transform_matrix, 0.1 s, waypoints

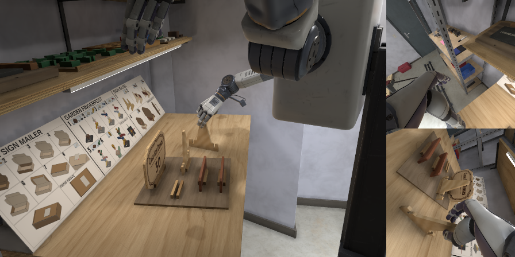R 602 -334 1016, 56 5 -83, -9 100 0, 24, tips 15 28 124, 23 66 125, 7 67 125, -10 41 66, -21 39 60. L 313 310 1455, 29 -6 -96, 21 -97 12, 96, tips 15 12 123, 21 -106 124, 4 -106 125, -13 -107 122, -28 -104 102. Base. Camera -92 738 1488, 54 -76 -36, -83 -56 -5
right matrix: -0.825 -0.090 0.558 0.602 -0.073 0.996 0.052 -0.334 -0.560 0.002 -0.828 1.016; gripper: 0.024; thumb: 0.015 0.028 0.124; index: 0.023 0.066 0.125; middle: 0.007 0.067 0.125; ring: -0.010 0.041 0.066; little: -0.021 0.039 0.060
left matrix: 0.934 0.209 0.290 0.313 0.235 -0.970 -0.059 0.310 0.269 0.123 -0.955 1.455; gripper: 0.096; thumb: 0.015 0.012 0.123; index: 0.021 -0.106 0.124; middle: 0.004 -0.106 0.125; ring: -0.013 -0.107 0.122; little: -0.028 -0.104 0.102
base: 0.000 0.000 0.000

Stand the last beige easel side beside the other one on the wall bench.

right matrix: -0.825 -0.087 0.558 0.601 -0.065 0.996 0.058 -0.334 -0.561 0.011 -0.828 1.020; gripper: 0.036; thumb: 0.015 0.019 0.124; index: 0.023 0.074 0.125; middle: 0.007 0.074 0.125; ring: -0.010 0.041 0.065; little: -0.021 0.039 0.059
left matrix: 0.933 0.210 0.293 0.313 0.238 -0.969 -0.061 0.310 0.271 0.127 -0.954 1.456
